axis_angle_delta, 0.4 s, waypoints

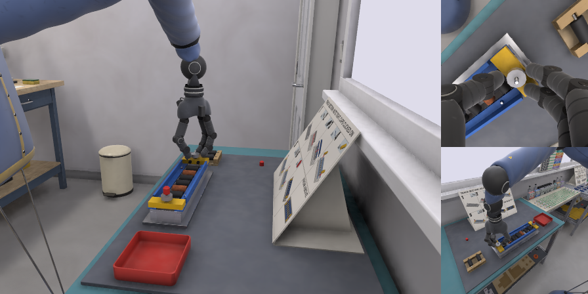R 671 120 93, 0 0 -100, 84 54 1, 28, tips 0 -26 177, 15 24 178, -15 24 178. Base. Camera 665 -941 442, 8 95 -30, 100 -8 1

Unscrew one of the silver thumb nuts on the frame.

position: 0.0 0.0 -0.1; rotation: -0.03 0.03 1.00 12.2; gripper: 1.8; thumb: 0.0 0.5 0.0; index: 0.0 -0.5 0.0; middle: 0.0 -0.4 0.0
base: 0.0 0.0 0.0
